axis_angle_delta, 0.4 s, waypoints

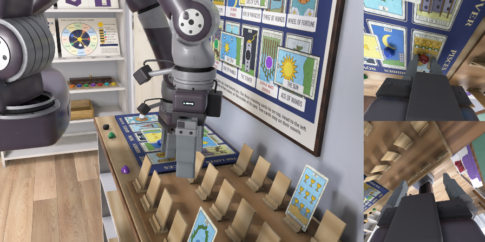R 324 -366 211, -1 0 -100, -49 -87 0, 94. L 415 35 36, -8 1 -100, -2 -100 -1, 33. Base. Camera 109 -901 481, 33 88 -34, 94 -34 2

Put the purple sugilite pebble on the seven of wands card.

right position: 0.0 0.0 0.0; rotation: 0.45 -0.28 -0.85 0.8
left position: -7.0 -1.7 3.4; rotation: -0.07 -0.91 -0.40 0.1; gripper: 4.2
base: 0.0 0.0 0.0
